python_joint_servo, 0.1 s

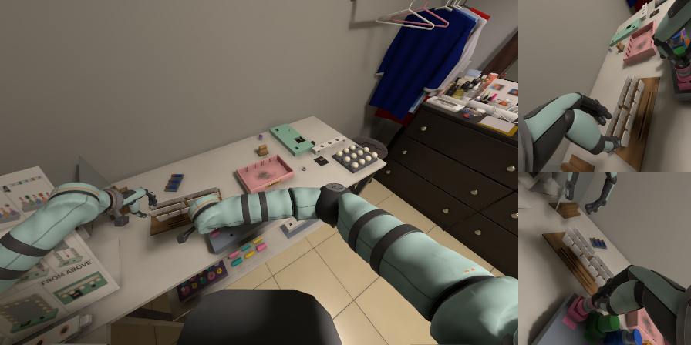R joints 69 3 -80 87 55 -90 102, 375 176 133, 0 0 -100, 89 46 0, 0, tips 13 36 104, 20 41 105, 5 41 105. L joints -4 63 0 125 73 -78 44, 384 360 183, 0 0 -100, -98 17 0, 30, tips 12 -18 105, 20 -61 106, 5 -60 105. Torso joints 341. Base. Head 0 45. Camera 94 3 671, 68 0 -74, 0 -100 0
right.servo_j([1.201, 0.049, -1.392, 1.526, 0.953, -1.568, 1.775])
right.gripper.move(0.000)
right.move_thumb(0.013, 0.036, 0.104)
right.move_index(0.020, 0.041, 0.105)
right.move_middle(0.005, 0.041, 0.105)
left.servo_j([-0.061, 1.097, -0.004, 2.187, 1.266, -1.354, 0.772])
left.gripper.move(0.030)
left.move_thumb(0.012, -0.018, 0.105)
left.move_index(0.020, -0.061, 0.106)
left.move_middle(0.005, -0.060, 0.105)
torso.move(0.341)
base.move(0.000, 0.000, 0.000)
head.move(0.001, 0.786)

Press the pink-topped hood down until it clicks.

right.servo_j([1.201, 0.052, -1.391, 1.536, 0.953, -1.578, 1.782])
right.gripper.move(0.005)
right.move_thumb(0.013, 0.026, 0.105)
right.move_index(0.021, 0.053, 0.106)
right.move_middle(0.006, 0.054, 0.106)
left.servo_j([-0.063, 1.097, -0.003, 2.191, 1.264, -1.355, 0.775])
left.move_thumb(0.012, -0.017, 0.105)
